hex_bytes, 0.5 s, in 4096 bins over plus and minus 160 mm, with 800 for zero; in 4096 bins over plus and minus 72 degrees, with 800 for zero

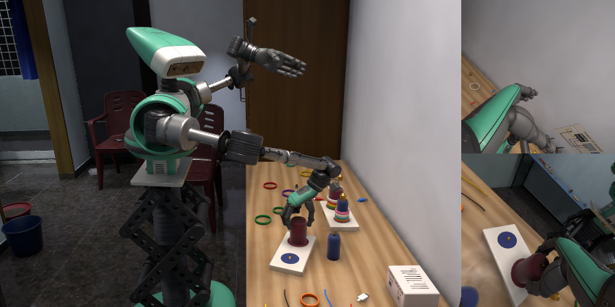R 208 652 1113, 0 100 0, -99 0 -12, 55, tips 15 11 125, 23 82 126, 6 81 126, -10 40 66, -21 39 59. L 198 131 1284, 47 20 -86, -82 -26 -51, 96, tips 15 12 123, 21 -106 124, 4 -106 125, -13 -107 122, -28 -104 102. Base. Camera 742, -1 33 94, 100 4 0

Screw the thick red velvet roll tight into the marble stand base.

8027FB8027FE801A3274D7F581E801802804801800801801800800800800800800800800800800800800000800800800800800800800800800800800800800800800800800800
